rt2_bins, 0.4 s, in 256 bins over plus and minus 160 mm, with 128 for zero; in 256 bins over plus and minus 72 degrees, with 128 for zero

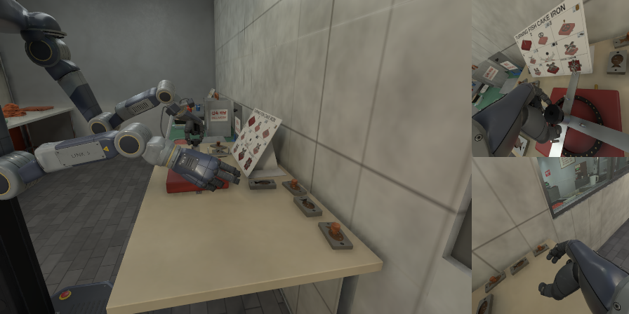R 639 -238 200, 65 49 -57, 60 -80 0, 51, tips 15 14 124, 24 79 125, 6 80 125, -10 41 66, -21 39 60. L 572 192 180, 1 -2 -100, -75 -66 0, 31, tips 15 -15 124, 15 -79 125, 7 -43 74, -10 -40 66, -21 -39 60. Base. Camera 554 -804 443, 18 93 -33, 98 -19 0

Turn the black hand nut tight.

0 128 128 128 128 128 128 121 128 128 128 128 128 128 128 128 128 128 128 128 128 128 128 128 128 129 128 129 206 191 128 124 128 128 132 128 128 128 128 128 128 128 128 128 128 128 128 128
